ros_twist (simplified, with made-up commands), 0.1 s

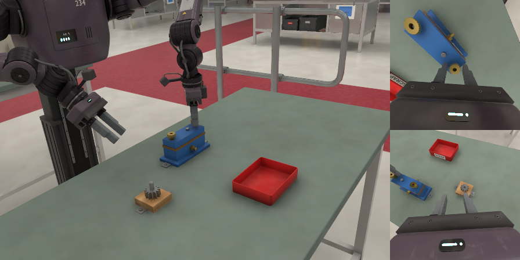R 495 -122 177, 58 40 -71, 57 -82 0, 39. L 465 191 100, 0 0 -100, -76 65 0, 37. Base. Camera 1230 -542 552, -66 63 -42, 71 70 -6

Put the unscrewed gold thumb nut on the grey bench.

right_twist: {linear: {x: 0.000, y: -0.004, z: 0.000}, angular: {x: 0.00, y: 0.00, z: 0.00}}
right_gripper: {position: 0.039}
left_twist: {linear: {x: -0.003, y: 0.007, z: 0.002}, angular: {x: -0.01, y: 0.00, z: 1.96}}
left_gripper: {position: 0.000}
cmd_vel: {linear: {x: 0.000, y: 0.000}, angular: {z: 0.00}}
